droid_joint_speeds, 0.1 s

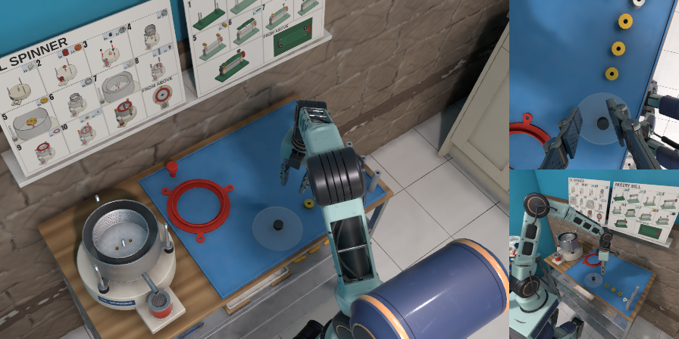R joints 8 26 -36 107 20 53 23, 398 -275 145, 1 1 -100, -98 -22 -1, 41. Torso joints 302. Base. Camera -3 525 1445, 32 -48 -82, -78 -62 6

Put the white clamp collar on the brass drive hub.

[0.48, 0.27, -0.06, -0.16, 0.20, -0.01, -0.15, 0.70, 0.000, 0.000, 0.000, 0.00]
